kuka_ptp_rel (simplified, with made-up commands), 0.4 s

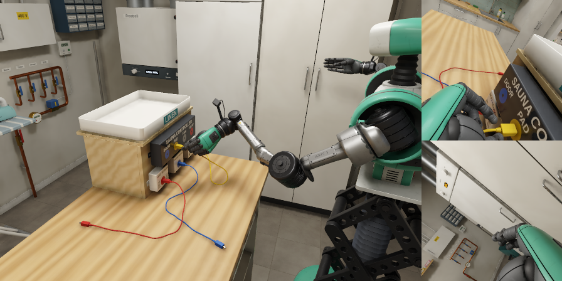R joints -38 29 83 132 -85 46 -110, 312 -506 1282, 85 53 -2, 53 -85 -2, 96, tips 15 -12 123, 21 106 124, 4 106 125, -13 107 122, -28 104 102. L joints 52 14 -46 73 -23 -99 154, 668 238 1034, 83 22 -51, 28 -96 6, 6, tips 15 -31 124, 16 -61 126, 6 -44 71, -10 -41 61, -21 -40 56. Torso joints 328. Base. Camera 66 1063 1540, 46 -78 -43, -86 -52 1

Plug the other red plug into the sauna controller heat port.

R: PTP_REL {A1 -0.02, A2 0.07, A3 0.01, A4 0.05, A5 -0.09, A6 -0.02, A7 0.14}
L: PTP_REL {A1 -7.88, A2 2.30, A3 7.47, A4 16.75, A5 -2.66, A6 -8.40, A7 -11.95}
L: GRIP(19.8)
L: SET_index({index_x 0.0, index_y -0.5, index_z 0.3})
L: SET_ring({ring_x 0.1, ring_y 2.1, ring_z 2.6})
L: SET_little({little_x 0.0, little_y 0.5, little_z 1.7})
